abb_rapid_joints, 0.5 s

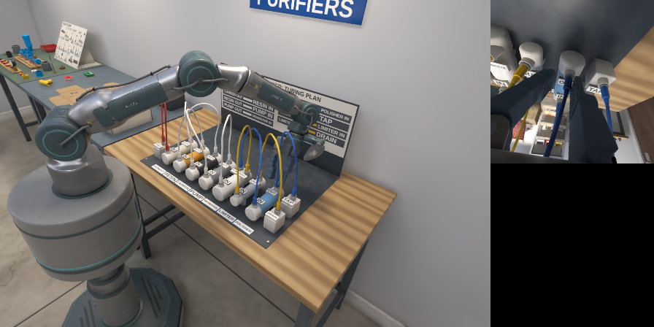R joints 19 62 57 -17 83 150, 614 -274 91, -43 -16 -89, 29 -96 4, 30. Torso joints 186. Base. Camera 56 -876 727, 46 68 -57, 84 -54 4
MoveAbsJ [18.7,62.4,56.5,-17.1,82.9,150.4], vmax, fine, tool0;
g_MoveTo 30.0;
Set_torso [186.4];
Set_base [0.0,0.0,0.0];

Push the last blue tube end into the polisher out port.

MoveAbsJ [17.7,65.6,44.5,-16.6,91.0,148.9], vmax, fine, tool0;
